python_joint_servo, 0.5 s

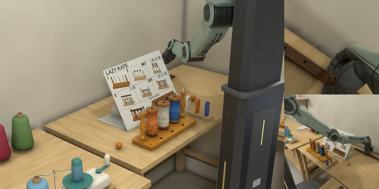R joints 26 45 38 27 -55 -47, 781 -239 20, 0 0 -100, 98 19 0, 44, tips 19 24 149, 31 87 150, 8 88 150, -14 48 80. Torso joints 653. Base. Camera -1180 1341 1013, 73 -56 -39, -60 -80 1
arm.servo_j([0.451, 0.785, 0.665, 0.463, -0.960, -0.819])
arm.gripper.move(0.044)
arm.move_thumb(0.019, 0.024, 0.149)
arm.move_index(0.031, 0.087, 0.150)
arm.move_middle(0.008, 0.088, 0.150)
arm.move_ring(-0.014, 0.048, 0.080)
torso.move(0.653)
base.move(0.000, 0.000, 0.000)

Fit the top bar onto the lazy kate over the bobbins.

arm.servo_j([0.452, 0.784, 0.664, 0.465, -0.957, -0.822])
arm.gripper.move(0.035)
arm.move_thumb(0.019, 0.029, 0.149)
arm.move_index(0.031, 0.082, 0.150)
arm.move_middle(0.008, 0.083, 0.150)
